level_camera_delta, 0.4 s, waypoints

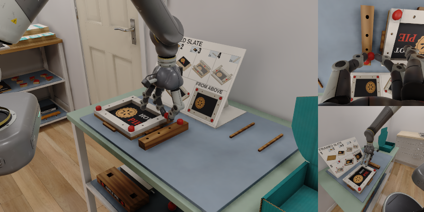R 10 467 918, -2 100 3, -64 -4 77, 16, tips 0 -21 175, 30 98 175, 0 19 177, -30 100 174. Base. Camera 563, -2 43 90, 100 4 0

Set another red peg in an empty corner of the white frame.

R459494575500500500486t500526488i500497501m500462479r500495502 B500500500
